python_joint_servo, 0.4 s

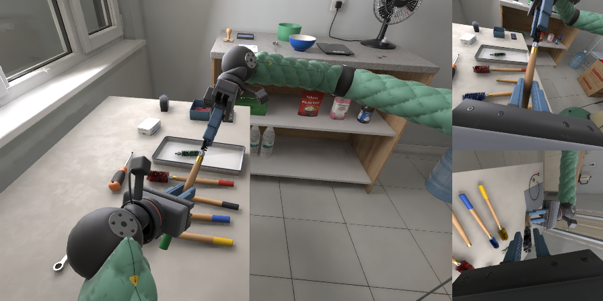R joints 79 54 -67 105 -64 56 39, 800 -148 267, 16 82 -56, -16 58 80, 24. L joints 73 34 -67 91 -53 60 -57, 821 -35 200, -17 -90 -41, -98 18 0, 17. Torso joints 505. Camera 680 308 577, 14 -79 -59, -98 -20 4
right.servo_j([1.380, 0.938, -1.172, 1.831, -1.109, 0.981, 0.687])
right.gripper.move(0.024)
left.servo_j([1.273, 0.599, -1.172, 1.595, -0.920, 1.039, -0.996])
left.gripper.move(0.017)
torso.move(0.505)

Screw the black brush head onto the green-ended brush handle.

right.servo_j([1.289, 0.912, -1.048, 1.832, -1.171, 1.041, -0.197])
left.gripper.move(0.000)
